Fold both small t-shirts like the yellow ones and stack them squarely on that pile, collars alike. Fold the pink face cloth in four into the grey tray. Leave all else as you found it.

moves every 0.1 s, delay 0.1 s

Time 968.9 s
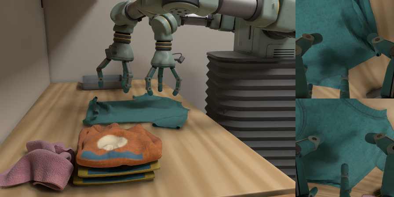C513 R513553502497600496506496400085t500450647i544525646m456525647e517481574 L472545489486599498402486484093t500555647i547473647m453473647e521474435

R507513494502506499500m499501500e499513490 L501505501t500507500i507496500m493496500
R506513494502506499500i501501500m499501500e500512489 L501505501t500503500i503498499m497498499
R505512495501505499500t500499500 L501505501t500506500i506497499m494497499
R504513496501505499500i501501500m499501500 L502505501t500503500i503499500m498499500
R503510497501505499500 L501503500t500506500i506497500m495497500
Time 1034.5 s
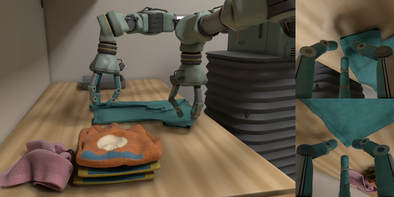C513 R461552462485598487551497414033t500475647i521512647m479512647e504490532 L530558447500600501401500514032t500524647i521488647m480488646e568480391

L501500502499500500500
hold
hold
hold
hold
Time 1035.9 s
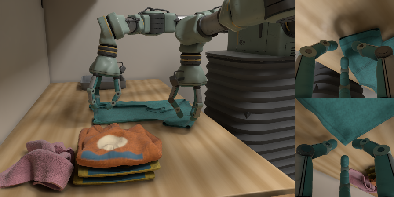C513 R461553459484598487547496412033t500475647i521512647m479512647e505490529 L530558448500600500401500514032t500524647i521488647m480488646e567480392

R501500497498516501500
R501501497498517501500 L501500501
R501502497498519501500
R501502496498521501500 L501501501
R501503496498523501500
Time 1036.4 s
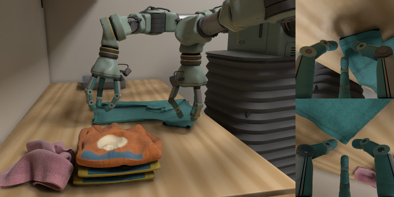C513 R461554457480597489525494403033t500475647i521512647m479512647e506489527 L530559448500600500401500514032t500524647i521488647m480488646e567480392

R501504497498524501500 L500501501
R501505498497524501500 L500501501
R502506498497524500500 L500502501
R501506499497522500500 L501503501
R501507499498518500500 L501503501
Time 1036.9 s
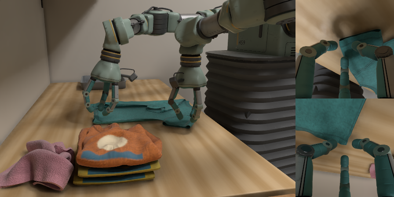C513 R461556456476597493491491401033t500475647i521512647m479512647e508490522 L529560448500600500401500514032t500524647i521488647m480488646e567481392

R501507500498513500500 L501504501
R501509501498509500500 L500504501
R501510501498507500500 L500505502
R501510501499505500500 L500505502
R501510501499504500500 L500505502
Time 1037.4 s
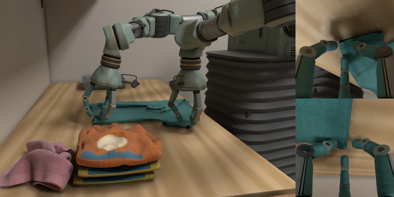C513 R461560455475597495472488405033t500475647i521512647m479512647e510492519 L529562448500600500401500514032t500524647i521488647m480488646e567483392

R501508502499504500500 L500504501
R502505502 L500503501
hold
hold
R501499502
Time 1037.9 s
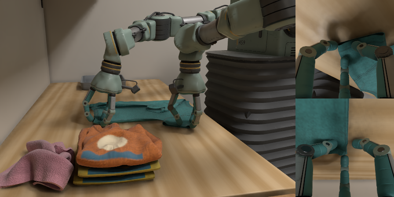C513 R461564455475597495467487407033t500475647i521512647m479512647e510494519 L529564448500600500401500514032t500524647i521488647m480488646e567484392

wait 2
R501497502
R501495503
R501494504
R501495505
R501497505
R500500505
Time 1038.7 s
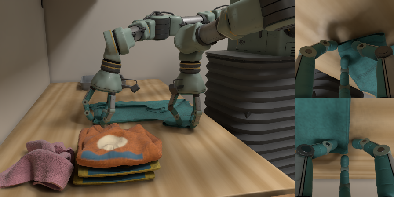C513 R461563455475597495467487407033t500475647i521512647m479512647e510494519 L529564448500600500401500514032t500524647i521488647m480488646e567484392

R500501504
R501503504
hold
hold
hold
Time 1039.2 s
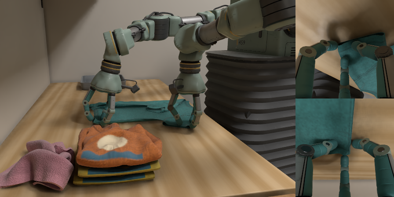C513 R461564456475597495467487407033t500475647i521512647m479512647e509494521 L529564448500600500401500514032t500524647i521488647m480488646e567484392

hold
R501499502
R500500502 L501500501
Rt500499500 L501501501
L501502501
R501500501m500500499 L500502501
Rt500499500i498499499m502499499 L500502501t500497500i498501500m502501500
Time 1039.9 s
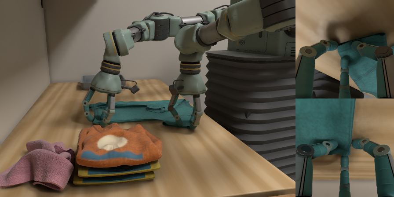C513 R460564457475597496467487407033t500476646i521512647m479512647e509494520 L529565448500600500401500514032t500524647i521488647m480488646e567484392

Rt500505499i492496497m508496497 Lt500491497i488507495m511506496
R501501502t500502500i498499499m502499500 L501502501t500483492i477513487m521513488
Rt500507498i490494496m509495496 L501501501t500480490i474515483m525515484
Rt500514494i482489490m517490490 Lt500490495i487508492m513508492
Rt500515493i481489489m519489489 Lt500497500i495502499m505502499
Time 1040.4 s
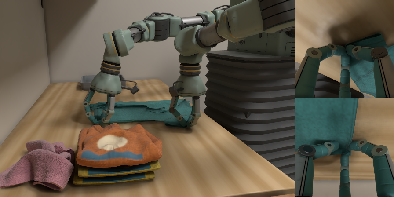C513 R460565457475597496467487407018t500481645i514508644m486508644e509495520 L529566448500600500401500514003t500511642i507496640m492496640e567485392

Rt500507497i491495496m509495496 L500500501t500500501i499500501m501500501
Rt500500501i498500501m502500501 Lt500502502i501499502m499498502
R501499501t500498502i500502502m499502502 L501502501i502498502m498498502
Rt500497502i501502502m498502502 L501501501t500503502i503498502m497498502
R501500501t500497502i502502502m498502502 Li503498502m497498502
Rt500497502i503502502m498502502 Lt500504503
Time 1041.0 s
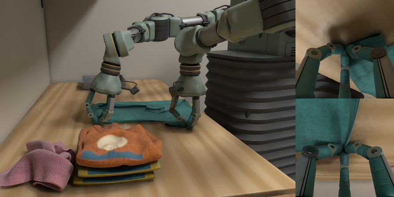C513 R460565456475597495467487407007t500486644i508505643m490505643e509495520 L529566448500600500401500514007t500512643i510494644m490495643e566485392

R501500502i503502502m497502502 Li502499501m497498502
Li502499501
Lm497498502
R500501502t500497502i501501501m499501501 L501501501t500505502
Rm499501501
Ri502501501m498501501 Li501499501m497498502
R501500502t500496502m499501501 L500501501t500504502i501499501
Rt500497502i503501501 Lt500498500i494504497m504502498
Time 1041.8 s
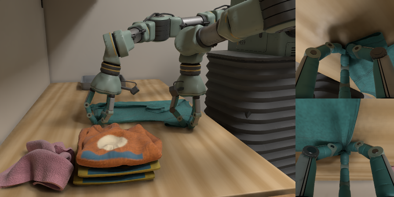C513 R460565457475597495467487407013t500486645i512507646m486508646e510495520 L529565448500600500401500514012t500513644i513493646m488494645e567485392

R501501502 L500500501t500492496i486508491m512507493
Rt500496503i503502501 Lt500488494i481511488m517510489
R501501502t500500502i500500501m502499500 L501500501t500487493i482510487m517509488
Rt500506498i489494495m512493494 L501501501t500483490i477513482m523512483
R501500502t500516491i477486485m524486484 Lt500482489i476514481m524512482
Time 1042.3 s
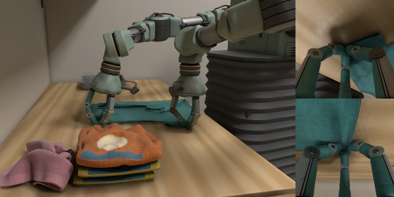C513 R460565457475597496467487407013t500487646i513508646m487508647e509495520 L529566448500600500401500514003t500510643i508496643m492497642e566485392

Rt500520488i472484479m527484479 Lt500482489
R501499501t500514492i480489486m519490486
Rt500511494i484491489m516491489
R501500501t500509495i486492491m514493491
Rt500507496i487493492m512494493
R501500502t500507497i489494493m511494494
Rt500506497i489494494m510495494
R501501502i490495494
Rt500505498i491495495m508496495
Rt500507497i488494493m511494494
R501500502t500514492i479488485m520489486 L501501501m524513481
Rt500520487i474485478m526486479
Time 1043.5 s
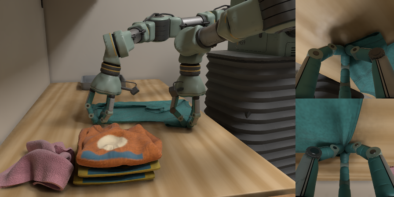C513 R460565457475597495467487407001t500491644i508504644m493504644e509495520 L529566448500600500401500514002t500510643i507495643m492497643e566485392

Ri473485478m526485478
R500501501 Lt500482489
hold
R501500501
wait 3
R501498502499499500500 L501494502499501500500
R501495502498499500500 L500488503
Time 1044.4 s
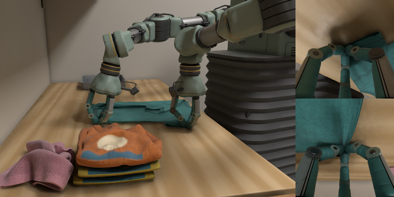C513 R460565457475597495467487407001t500491644i508504644m493504644e510495520 L529566448500600500401500514002t500510643i507495643m492497643e566485392

R501492503497499499500 L500483504
R501490503496500499500 L499480506499500499500
R501489504496500499500 L500479507
R501490503496499499500 L499478508498500499500
R500490504496499499500 L499479509
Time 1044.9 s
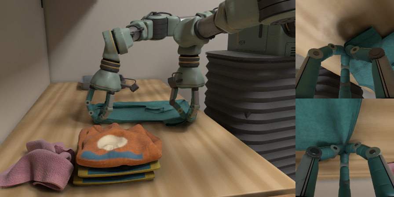C513 R460563457476597491468483407001t500491644i508504644m493503644e508494524 L529559450500600499401501515002t500510643i507495643m492497643e565481393

R501490504495499498500 L499479510
R500489505495500498500 L499479512499500500500
R500489506495499498500 L498479514
R500490506494499498500 L498479516498500500500
R500491507493499498500 L497480518498500499500
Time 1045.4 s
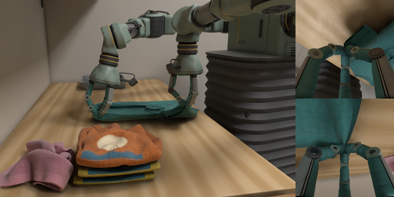C513 R460559458478596484468478408001t500491644i508504644m493503644e505492529 L528551454501600497401501515002t500510643i507495643m492497643e563476397

R500491509493499498500 L496479522497500499500
R499491512492499497500 L495479527497500499500
R498491514492499497500 L494480531497500500500
R498491515491499496500 L494481535497500500500
R498493516491498497500 L494484537497500500500
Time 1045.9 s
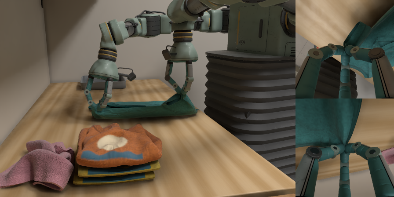C513 R459556462482595474468469410001t500491644i508504644m493503644e502492539 L526543464501600493401503515002t500510643i507495643m492497643e557469405

R498494516490498497500 L493487538497500499500
R498497516491499497500 L494493537497500499500
R498498515491499496500 L494498536497500500500
R499500514492499496500 L495503534497500500500
R499501513492499497500 L495507533497500501500
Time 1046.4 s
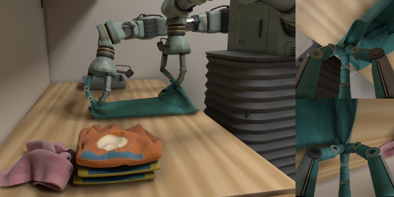C513 R458554468488591460468458415001t500491644i508504644m493503644e499495554 L523539481502599488401504514002t500510643i507495643m492497643e546466424

R499503512493499497500 L495510531497500500500
R498503512493499498500 L495513530497500501500
R499503511493499498500 L495513526497500501500
R499503510493499498500 L496514523497500501500
R500503508494499498500 L497513519
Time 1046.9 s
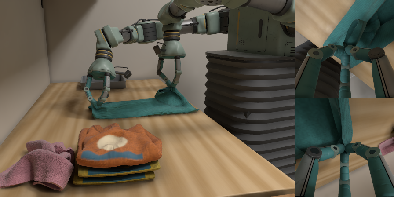C513 R457556473491587451468451419001t500491644i508504644m493503644e499499561 L521544492502599484401504514002t500510643i507495643m492497643e541468436

R500503507495499497500 L498513516498500500500
R500504506496499498500 L499513513498501500500i476514480
R500504505496499498500 L499513511498500501500
R500504505496499498500 L499514510498500501500
R500503504496500498500 L499514509498500501500
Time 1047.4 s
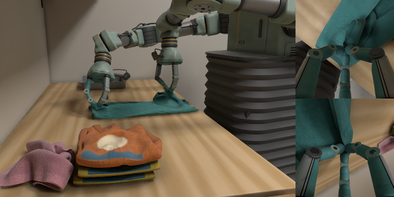C513 R457558475494583445468446422001t500491644i508504644m493503644e500503566 L520550498501598480401504514002t500510643i507495643m492497643e538472445

R501503504497500498500 L500514507
R501504503497500499500 L500513506498500500500
R501504503497499499500 L500513505498500500500
R501503502497499499500 L500512504
R501502502 L501508502
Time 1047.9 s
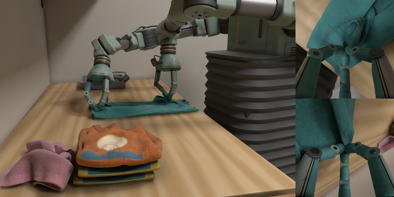C513 R456560477497580441467443425001t500491644i508504644m493503644e501507568 L519557501501597477401505514002t500509643i507495643m492497643e537476450

L501504501
hold
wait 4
R502498499 L501499498
R502498498
L502499497
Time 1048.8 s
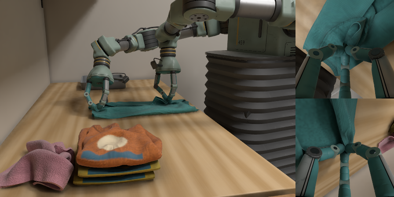C513 R456561477498580440467442425001t500491644i508504644m493503644e501508569 L519558502501597477401504514002t500509643i507495643m492497643e537478452

hold
hold
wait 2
L500500501499500500500
R502499501501500500500 L499501502
L499503503
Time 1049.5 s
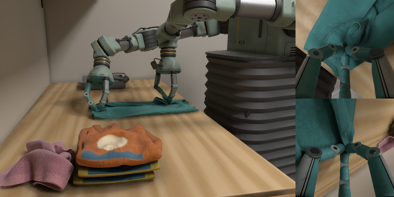C513 R457561477497580440467442425001t500491644i508504644m493503644e501508568 L519559501501597477401504514002t500509643i507495643m492497643e537478451

R501500502 L499503503
R501500502501501500500 L499503502499500501500
L499502502
R502499501502501500500
R501499501502500500500 L501500501
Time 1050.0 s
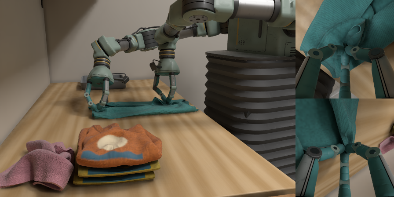C513 R457561478497581441466444425001t500491644i508504644m493503644e501508569 L518560502501597475401504514002t500509643i507495643m492497643e536479454

R501499500504500501500 L501500500
R501500500505500501500t500518488i475485479m525486480 L501500500501500500500
R502499499506500501500t500517490i477487482m523488482
R502499499507500501500t500516491i478487483m522488484 Lt500483490i477514482m523512483
R502498499507500501500t500511494i483491489m516491489 L501499500501500500500t500485492i480512485m520511486
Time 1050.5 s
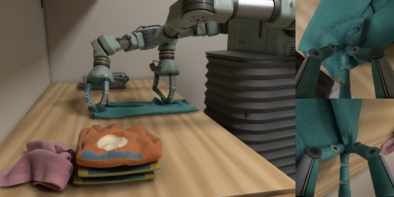C513 R456562478497584445466447422001t500491644i508504644m493503644e501506567 L518561503501597476401504514002t500509643i507495643m492497643e536479454

R502499499507500501500t500501500i496498498m503499498 Lt500486492i481511486m519510487
R501499499507501501500t500494502i505503502m494504502 Lt500491495i486508491m514507492
R501499499507501501500t500491502i508505502m491506502 L501499500501500500500t500501500i499501499m502500499
R501499499507501501500t500490502i509506502m491507502 Lt500509503i508496503m493495503
R501499500507500501500t500494501i506504501m494504501 L501499499502500499500t500510503i510494503m491493503
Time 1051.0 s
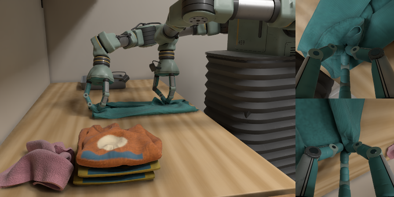C513 R456562478496589454466455417010t500486646i511506646m489506645e500503562 L518561503501597477401504514003t500510644i508495644m492497643e536479453

R501499499507500501500 Lt500511503i512493503m489492504
R502498499507500501500t500498500i502501500m498501500 Lt500505501i506496501m493496502
R501499500508501501500i502501500e500492483 L500499500502500500500t500503500i504498500
R501498502509500501500t500498500m498501500 L500499502503500501500t500502500i502499500m498499500
R500498505510500501500 L498499504505500501500
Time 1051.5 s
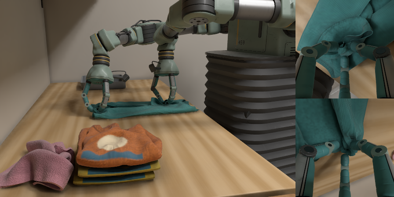C513 R456562478495593463466464413025t500479647i518510647m482510646e500500558 L518561503502598479401505514028t500522647i519489647m481489647e536480452

R500497508510500501500t500499500i501500500 L497498506506500501500t500502500i502499500m498499500
R499498512511501501500i501500500 L495498509507499500500
R498498513511501501500t500499500m499500500 L495498511507500500500t500502500m498499500
R498498513511501500500i501501500 L495498510507500501500
R499498511511500500500 L496497508506500501500t500502500i501499500
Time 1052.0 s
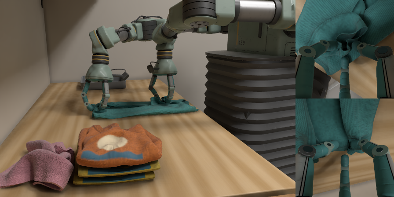C513 R455562482493597477466477409028t500478647i519511647m481511646e499496553 L516561506502599487401503514033t500524647i521488646m479488647e536482450

R501497507509500501500 L497497505506500501500m499499500
R501496504507500502500 L499497502505499501500i501499500
R502494502 L501495498
R504492501 L502493495502499501500t500501500i501500500m499499500
R506488500500500501500 L503489492502499500500i501500500
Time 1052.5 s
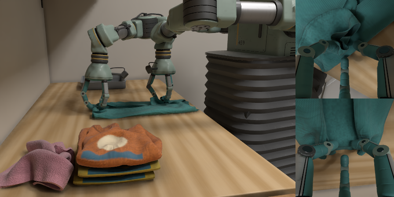C513 R455562486492599489466487407029t500477647i520512647m480511646e500493549 L514560509501600495401501514036t500526647i522487647m477487647e537484448

R507485500499500502500 L503487490502499500500
R508482500 L504485487502499500500
R508480500499500502500 L505484485t500501500i501499500m499500500
R509478500 L505483482502499500500
R510477500499500501500 L505481481
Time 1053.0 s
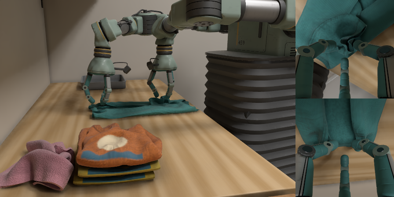C513 R457556486490599489466486407029t500477647i520512647m480511646e499490553 L515555505500600497401501513038t500527647i523487647m477486647e538481442

R511476500499500501500e500483506 L506481479502499501500
R511477500499500501500 L507481479501499501500
R509482500 L506486485
R505490500500500501500
L502497497
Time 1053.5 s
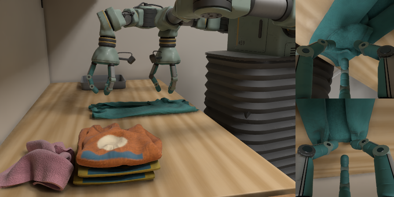C513 R460547486489599487466484407029t500477647i520512647m480511646e499482556 L517548497499600500401499511039t500528647i524486647m476486647e541476432

hold
hold
hold
R501500495 L502499502500498500500
R500501490501500499500 L501499505500496500500
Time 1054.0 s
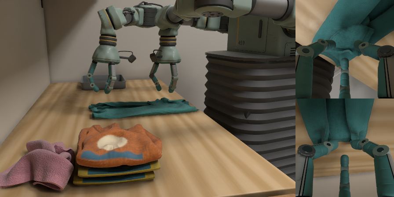C513 R461547486488598487466484407029t500477647i520512647m480511646e499482556 L517548496500600499401500511039t500528647i524486647m476486647e541476431

R499503485 L501500507500494500500
R499505482502500498500t500501500i499499500m501500500 L501501507500494500500t500499500i499500500m501500500
R498507482502500498500 L502502507501493500500
R498508482503500498500 L502504508501492500500i499501500m502501500
R498510483 L502506509501491500500m501500500
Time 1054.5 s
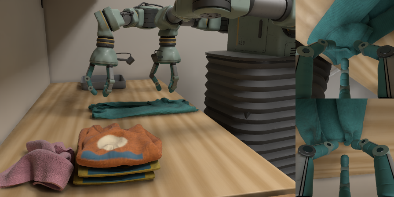C513 R460549480490599489466486407028t500478647i519511647m481511646e500484548 L517548498500600499400500504038t500527647i524486647m476486647e540477434

R499512484502500498500i499499500 L502508509500490500500t500499500
R498514488503500498500t500504499i495497498m505497498 L502509508500490500500
R498514491503500498500t500501500i499500500m501499500 L502510507500489500500
R498514495 L503512505500491500500
R499515499i502501501 L503512504500493500500
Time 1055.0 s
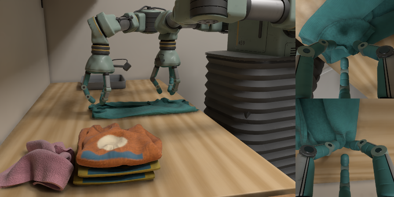C513 R458554474494600493466491407022t500480646i516509646m484510645e503488536 L518552502500600500401500490037t500526647i523487647m477486647e539481436

R500515501 L505514504500496500500
R500514502 L506515503
R501513503 L507517502
R501511503 L507515501
R501507503 L506511501
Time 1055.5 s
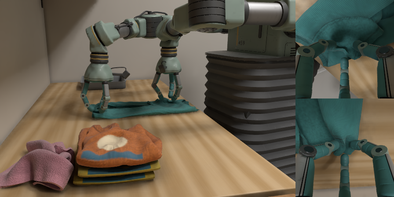C513 R457561474494600494466492406025t500479646i518510647m482510646e504493533 L519558503500600500401500483036t500526647i523487647m478486647e539486437

hold
hold
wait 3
L501499500
R502500500 L501500500
L501501500
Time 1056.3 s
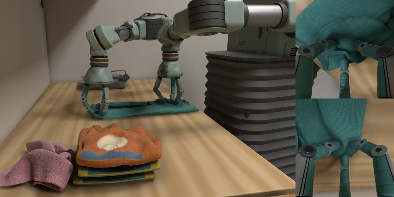C513 R457563474494600494466492406025t500479646i518510647m482510646e503494534 L520562504500600500401500483036t500526647i523487647m478486647e539488438

R502500500 L501502500
R501500500 L501503500
hold
L501502500
R502500501 L501502500
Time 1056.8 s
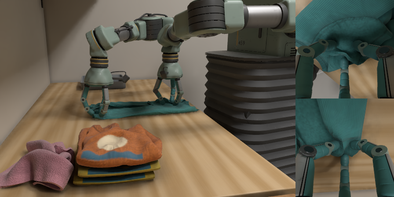C513 R457564474494600494466492406025t500479646i518510647m482510646e504495533 L520563504500600500401500483036t500526647i523487647m478486647e539489438

Rt500499500
L501501500
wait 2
Rt500499501
Li500499500
hold
R502498500 L501498500
R502494500t500498501 L501494500
R502489500 L501489500t500501500
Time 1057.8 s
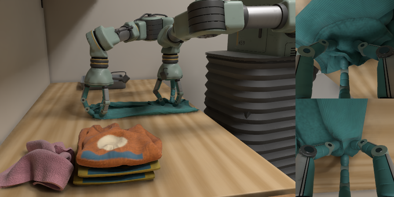C513 R457564474494600494466492406025t500480646i518510647m482510646e504495533 L520564504500600500401500483036t500526647i523487646m478486647e539489438

R502485500 L501485500
R502483501 L502483500
R502482501500499500500t500501499 L502483499500499500500t500499500
R501481501500498500500 L502483499501498500500t500499500
R503480502499493500500 L503484496502495500500
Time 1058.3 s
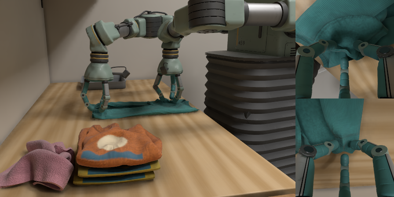C513 R457558474494600494466492406025t500479647i518510647m482510646e503491534 L520558504500600500402500483037t500526647i523487646m478486647e539485437

R506480505499488500500 L504485493504491500500
R511479509499483501500 L508485487505488500500
R516477513498481501500 L512485481505486500500
R521476518498480501500 L516485475505486500500
R525476521498479500500 L519485470506485500500
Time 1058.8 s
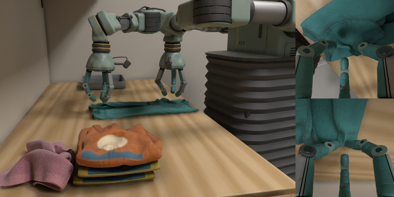C513 R460550477495599491485490402025t500479646i518510647m482510646e500487545 L523552499500600506405502469036t500526647i523487646m478486647e542484427

R529478524498478500500 L521486467506484500500
R531480524498477500500 L522488466507484500500
R532485523498477500500 L521492469506484499500
R531490521498477500500t500499500i501501500m499501500 L519495474506484499500m500501500
R530494518498477501500 L516497479505484498500
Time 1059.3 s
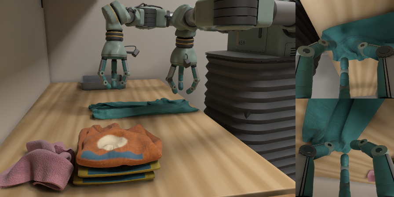C513 R471543486497599487514487402025t500479646i518510647m482510646e499484559 L530547487498599514413505450036t500526647i523487646m478486647e550486411

R529497517497477502500t500498500i502501500m498501500 L514498483504484498500
R528499515497478502500 L512499485503485497500
R527500514496479502500m498501500 L512500487503485497500t500499500i499501500
R526501512497481501500 L511500489503486498500
R525501511497482501500t500499500i501501500 L510501490502487498500
